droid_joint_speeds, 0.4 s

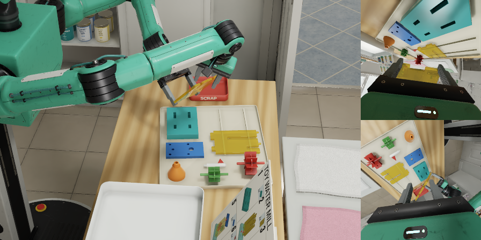R joints 111 9 -105 53 -42 97 -43, 671 -6 1181, -32 27 -91, -94 1 34, 46. L joints 86 60 -97 126 -131 41 -131, 575 159 994, 59 -48 -65, 59 80 -6, 94. Torso joints 642. Base. Camera 902 -1494 2187, -16 78 -61, 98 20 -1

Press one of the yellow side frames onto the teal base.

[-0.17, -0.35, -0.07, -0.60, 0.30, 0.13, 1.02, 0.58, -0.08, 0.03, 0.03, 0.10, -0.32, -0.07, 0.07, 0.24, 0.001, 0.000, 0.000, 0.000]
